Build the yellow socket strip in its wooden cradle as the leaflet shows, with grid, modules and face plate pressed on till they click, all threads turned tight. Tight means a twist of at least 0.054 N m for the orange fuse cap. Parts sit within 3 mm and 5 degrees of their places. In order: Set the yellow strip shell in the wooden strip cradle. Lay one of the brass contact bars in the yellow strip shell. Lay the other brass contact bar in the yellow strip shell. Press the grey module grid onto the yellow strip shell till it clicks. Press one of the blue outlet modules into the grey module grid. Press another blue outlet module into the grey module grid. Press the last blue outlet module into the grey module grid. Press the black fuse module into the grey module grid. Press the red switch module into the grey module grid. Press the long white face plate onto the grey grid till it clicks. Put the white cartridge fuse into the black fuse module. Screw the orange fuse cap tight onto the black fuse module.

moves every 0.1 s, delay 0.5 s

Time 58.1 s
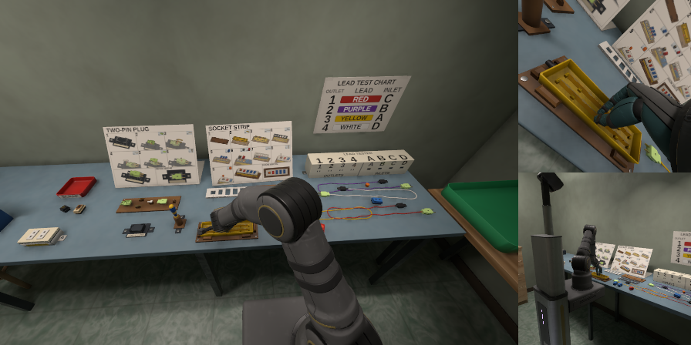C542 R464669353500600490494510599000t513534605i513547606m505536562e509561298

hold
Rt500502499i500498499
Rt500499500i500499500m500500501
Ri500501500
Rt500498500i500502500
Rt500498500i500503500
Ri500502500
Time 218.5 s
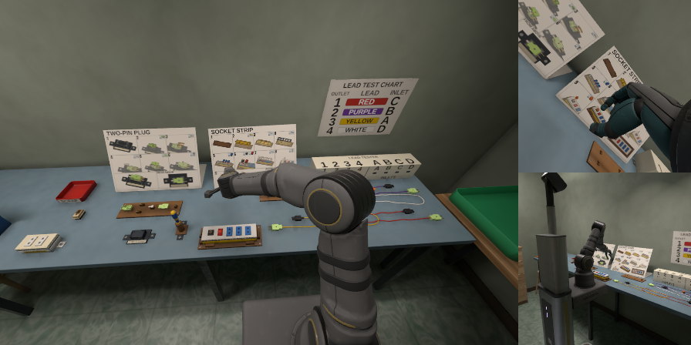C543 R481636391499594535482466592017t512519604i513560606m505537562e537561301

R575518480476497502500e520502499
R566515476478499502500
R554511476481500501500
R540508480485501501500
R524504487
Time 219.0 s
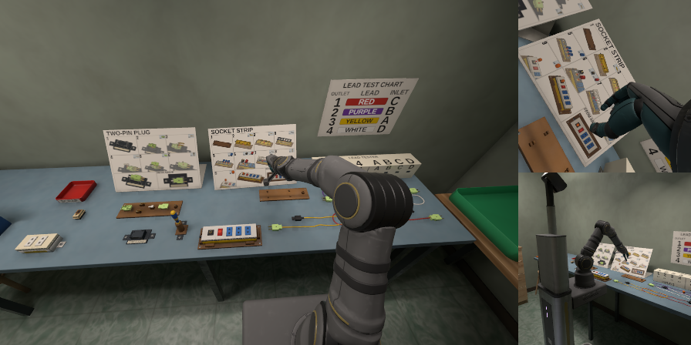C543 R522638403503596529462474589017t512519604i513560606m505537562e548561300

R511502494495501500500
hold
hold
hold
hold
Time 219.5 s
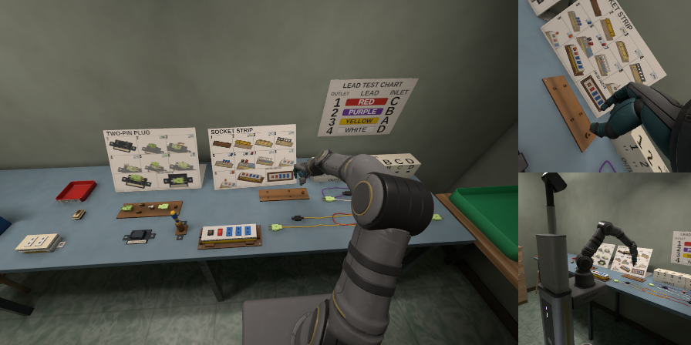C542 R547641391500600502461498592017t512519604i513560606m505537562e554559298

hold
hold
R499500500
hold
hold
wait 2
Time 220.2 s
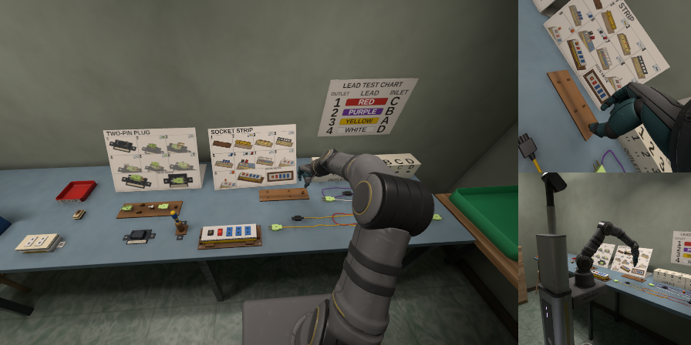C543 R547644392500600500462500593017t512519604i513560606m505537562e553562300

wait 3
R507502503500499500500
R515506507500498500500
R529512513500497500500
R541517518500496500500
R551520522500495500500
R555522525500495500500
R555523525500495500500
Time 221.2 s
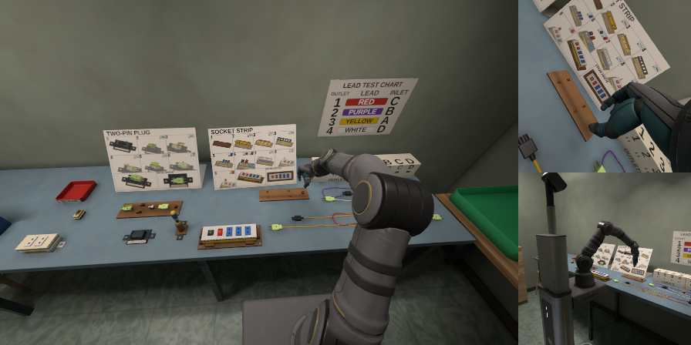C543 R548645392500600500462500592017t512519604i513560606m505537562e554563301

R553522524501495500500
R543518519501496500500
R532513513
R518507508
hold
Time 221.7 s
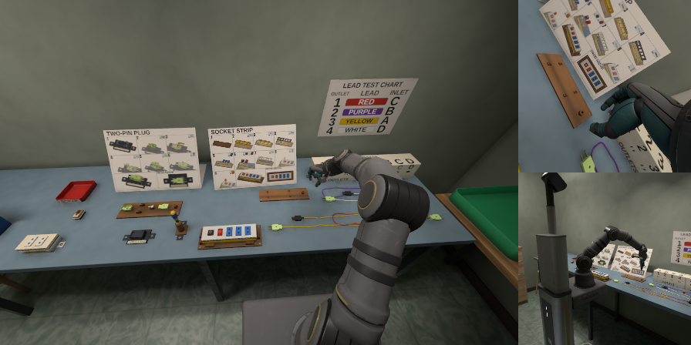C543 R565652401500600499456500590017t512519604i513560606m505537562e564575310

hold
hold
hold
R500500500500499500500 B500497500
B501488500
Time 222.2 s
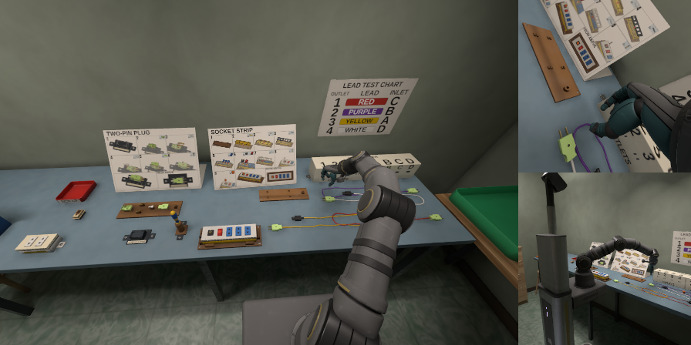C542 R580655406500600500452500587017t512519604i513560606m505537562e571585314

R501500500 B501475500
B502462500
B502452500
B503443500
B503437500
B504434499
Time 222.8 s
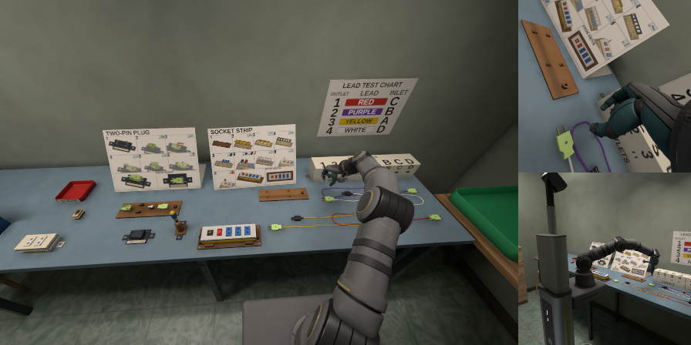C543 R582658408500600500452500588017t512519604i513560606m505537562e574588316

B503435499
B503438500
B503443500
B503451500
B502462500
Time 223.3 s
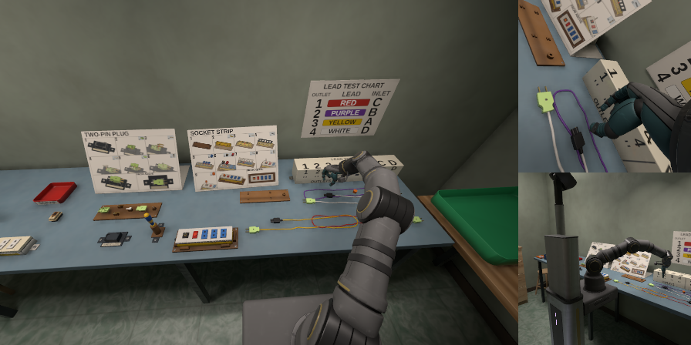C543 R586658404500600500452500588017t512519604i513560606m505537562e579588313

B501475500
B501488500
hold
hold
hold
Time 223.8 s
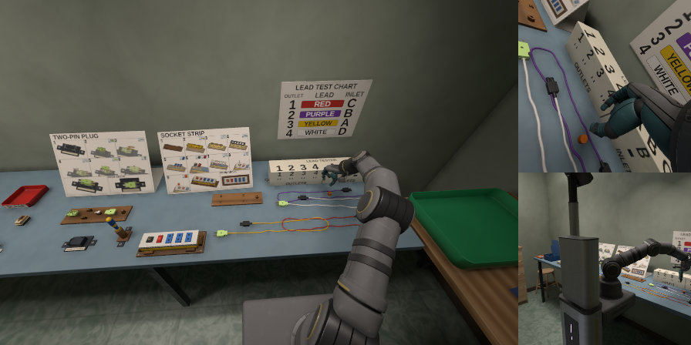C543 R582659405500600500452500588017t512519604i513560606m505537562e573589314

hold
hold
hold
hold
hold
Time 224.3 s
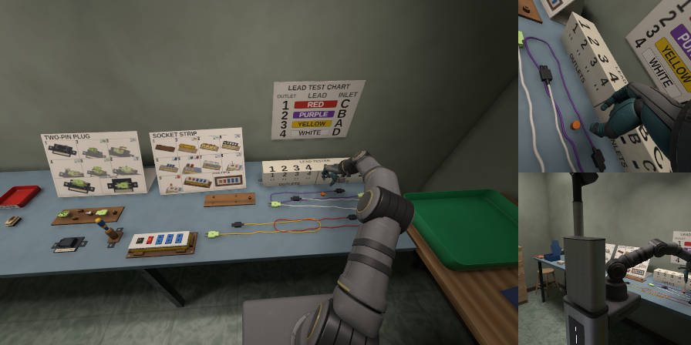C543 R579658404500600500452500588017t512519604i513560606m505537562e569588312

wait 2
R500506500
R499514500
R499527500
R499536500
R499540499
R499537499
R499530499
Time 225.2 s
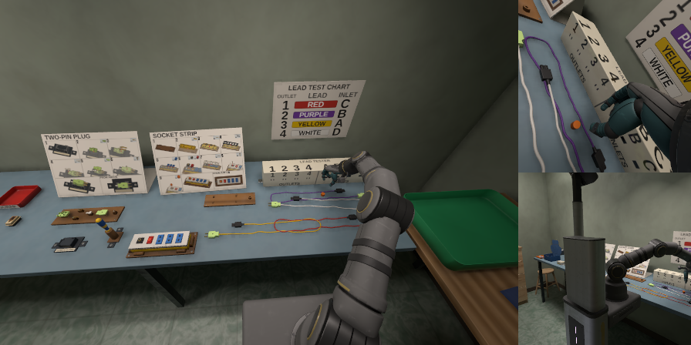C543 R579661404500600500452500588017t512519604i513560606m505537562e569589313

R499523500
R500515500
R500509500
R500504500
hold
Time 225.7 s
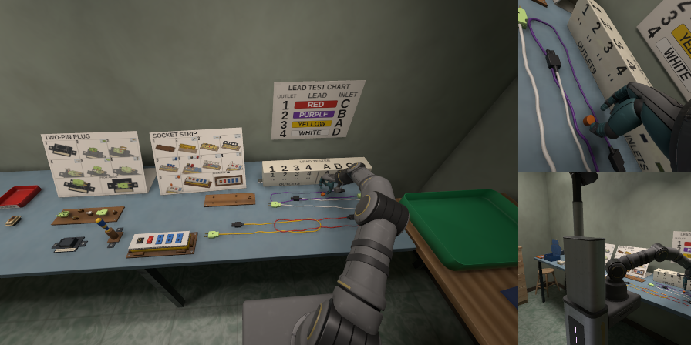C543 R579675404500600500452500588017t512519604i513560606m505537562e571596315

hold
hold
hold
hold
hold
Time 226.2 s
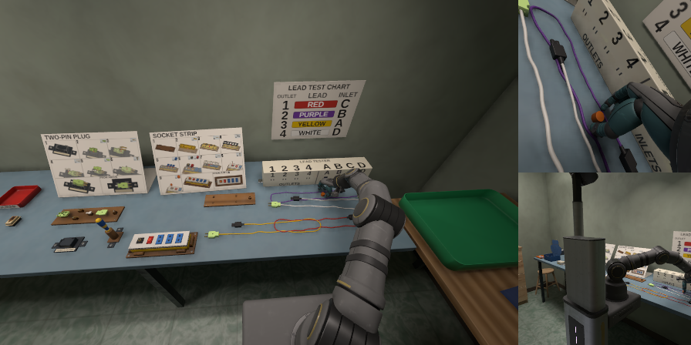C543 R579678404500600500452500588017t512519604i513560606m505537562e572598315

Rt500505500i500494500
hold
Rt500505500i500494500
Rt500504500i500493500
Rt500504500i500494500
Ri501493500
Rt501502500i501496499
Rt501506498i501493497m500500499
Rt501510497i501490496m500500497
Ri501491497
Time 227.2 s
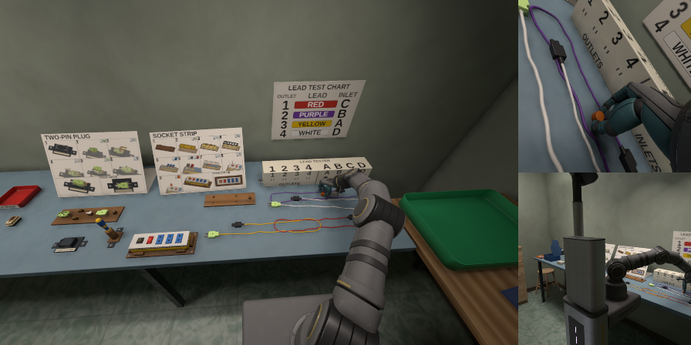C543 R579678404500600500452500588008t513524604i513553606m505537562e572598315

Rt501511497i502491497m500500497
Rm500500497
Ri502490497
hold
Rm500500497
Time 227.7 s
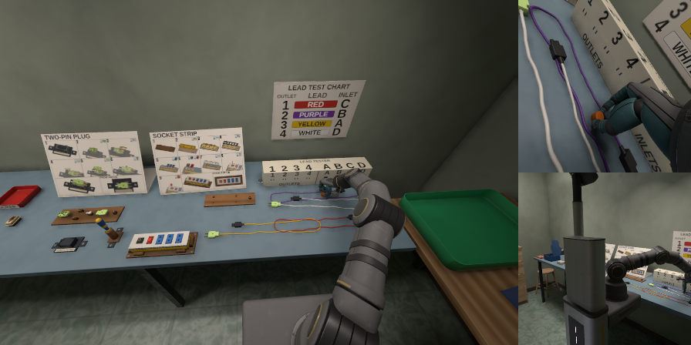C543 R579678404500600500452500588006t513525604i513550605m505537561e572598315

hold
R500499500
R500495500m500500498
R499489500
R497478498500498500500
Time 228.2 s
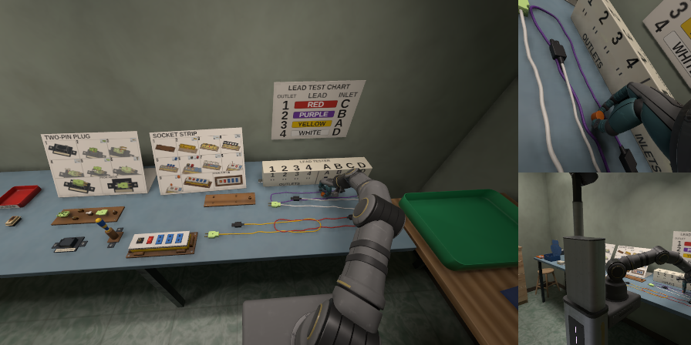C543 R579678404500600500452500588006t513525604i514550606m506537557e572598315

R493468496500495500500m500501499
R487457492500491500500
R481453489500486500500
R475460485500482500500
R471472483500478500500
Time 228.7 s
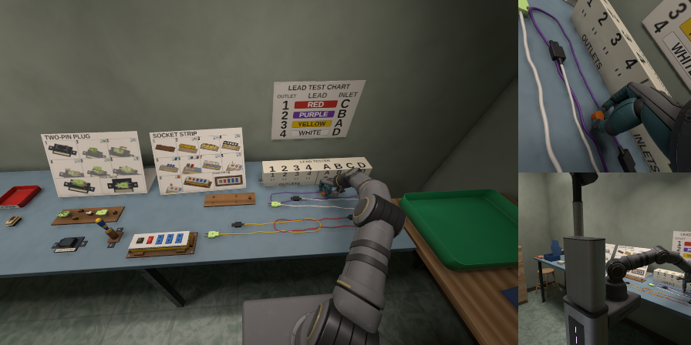C543 R579676404500600500452500588006t513525604i514550606m506537554e571596315

R468485481499476500500
R466493480499475500500
R465498480500475500500
R465500480500475500500
R465500480500475500500
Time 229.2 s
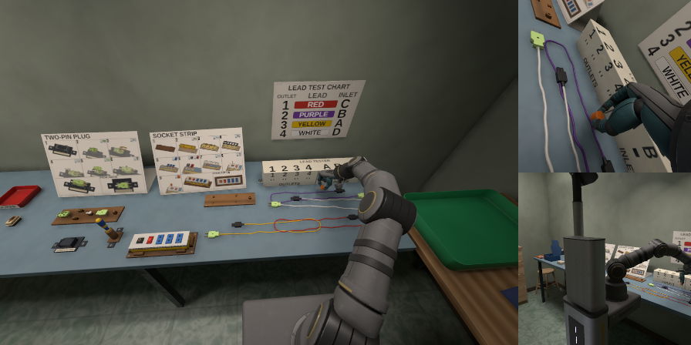C543 R572660400500600501438500578006t513525604i514550606m506538553e570585311

R465500480499474500500
R465500480499474500500
R465500480499474500500t503510497
R465499480500475501500
R465499479500475501500
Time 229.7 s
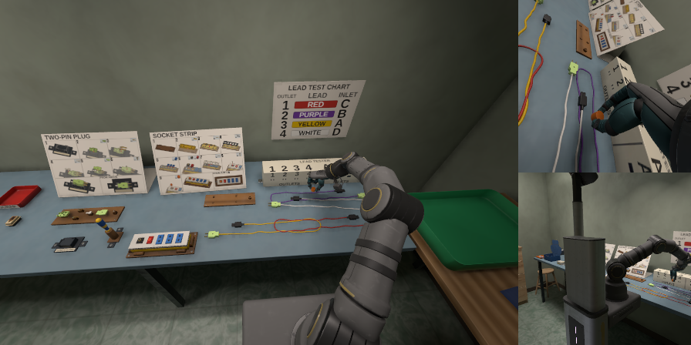C542 R556656392500600501415500552006t513525604i514550606m506538553e566580309

R465499479500475501500
R466500480500475500500
R465500480499475500500
R465500480499474500500
R465500480499474500500t500509498i501490497
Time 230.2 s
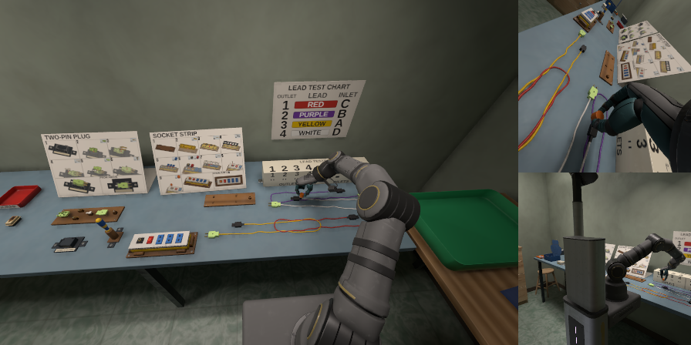C543 R542658383500600500401500515006t514525604i514550606m506538553e565580310

R465500480500474500500
R466500480500475500500
R466499480500475500500
R465499480500475500500t501511497
R465500479500475500500
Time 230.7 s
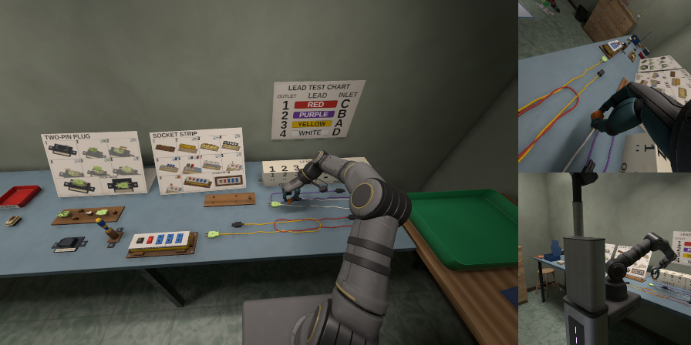C542 R526656374500600500402500478006t515525604i514550606m506538553e559578312

R465500479500475500500
R466500480500475500500
R466499480499475500500
R465499480499474500500
R465499480500474500500
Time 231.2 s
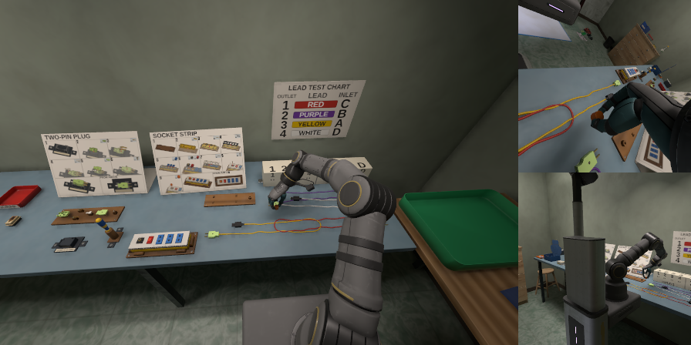C542 R513656367500600500414500448006t514525604i514550606m506538553e553578314

R465500479500474500500
R466500479500475500500
R466500479500475500500
R466500480500475500500
R466499480500475500500
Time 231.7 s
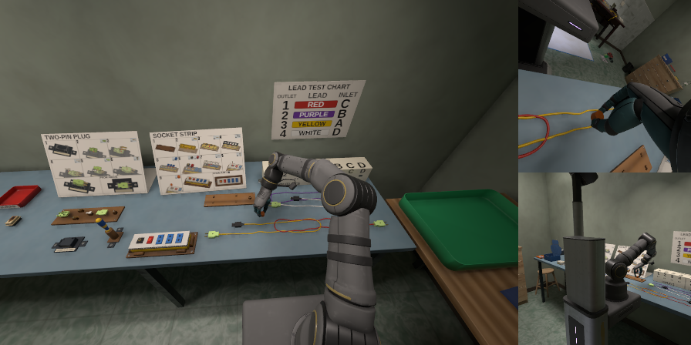C542 R499656358500600500438500421006t514525604i514550606m506538553e544580317

R466499480500475500500t500510497
R468499481500477500500
R474500484500481500500
R481500489500486500500
R489500493
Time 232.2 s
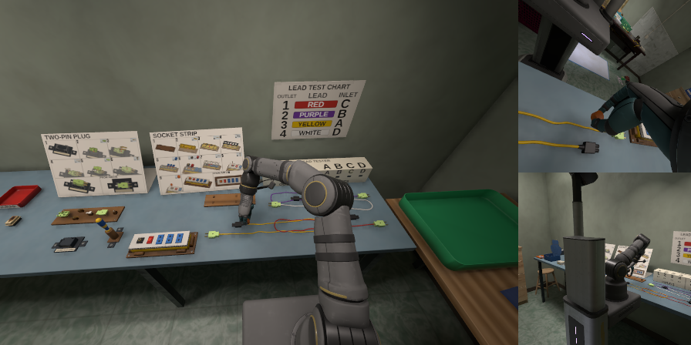C542 R485656350500600500470500404006t514525604i514550606m506538553e533582318

R495499497500496500500
R499499499
hold
hold
B500503500
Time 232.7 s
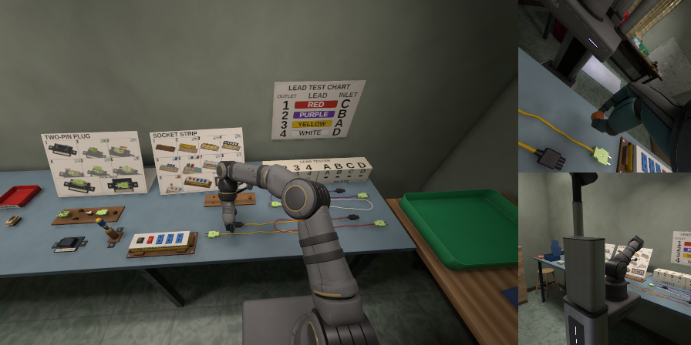C542 R473656343500600500498500400006t513525604i514550606m506538553e524585319

B500510500
B500521500
B500533500
R499500500 B500544500
B500553500
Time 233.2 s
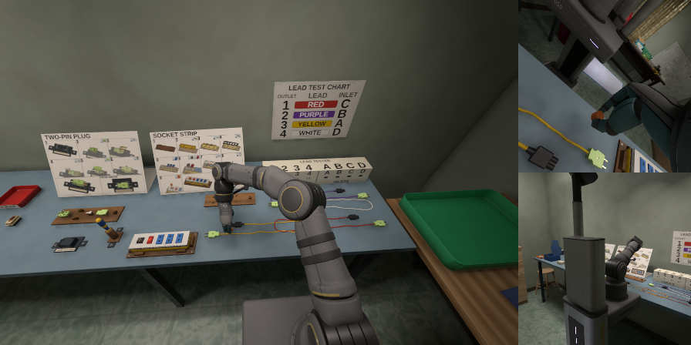C542 R472656343500600500500500400006t513525604i514550606m506538553e523585319

B500560500
B500565500
B500568500
B500569501
B500569501
